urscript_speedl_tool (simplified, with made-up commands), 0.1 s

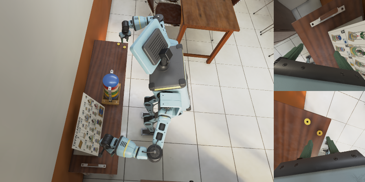R 20 1481 1368, 0 100 0, 89 0 46, 46. L -82 1442 271, -7 99 -8, -76 0 65, 104. Base. Camera 1586, 9 88 47, 100 -10 0

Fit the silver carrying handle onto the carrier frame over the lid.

right: speedl(in_tool([0.000, 0.000, 0.000, 0.00, 0.00, 0.00]), a=5)
right: rq_move(149)
left: speedl(in_tool([0.166, 0.025, 0.066, 0.06, -0.11, -0.69]), a=5)
left: rq_move(13)
set_base([0.000, 0.000, 0.00])
